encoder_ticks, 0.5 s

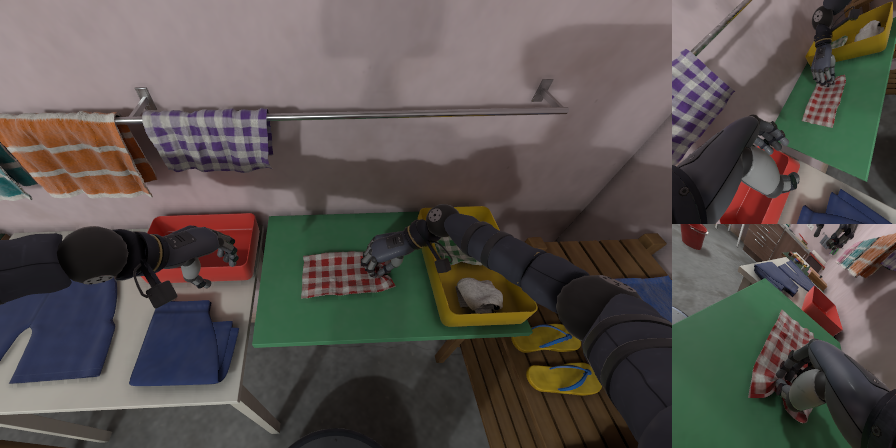R joints 50 27 -71 57 107 -58 -85, 543 -113 832, -1 11 -99, -5 99 11, 2, tips 16 43 120, 21 58 123, 4 62 123, -12 61 122, -27 63 109. L joints 97 74 -124 128 47 -30 38, 438 228 1013, 7 -5 -100, -80 60 -9, 44, tips 15 -17 124, 21 -76 125, 4 -76 125, -13 -76 121, -28 -78 109. Torso joints 820. Base. Head 0 50. Camera 126 0 1527, 64 0 -77, 0 -100 0
2614,2359,1237,2694,3266,1388,1077,2,16,43,120,21,58,123,4,62,123,-12,61,122,-27,63,109,3148,2893,640,3502,2587,1707,2480,44,15,-17,124,21,-76,125,4,-76,125,-13,-76,121,-28,-78,109,820,0,0,2048,2048,2618

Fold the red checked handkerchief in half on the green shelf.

2594,2347,1270,2661,3303,1377,1021,0,17,52,117,21,50,122,4,57,123,-12,57,122,-27,59,109,3149,2892,639,3500,2589,1708,2478,44,15,-18,124,21,-76,125,4,-76,125,-12,-76,121,-28,-78,109,820,0,0,2048,2049,2618
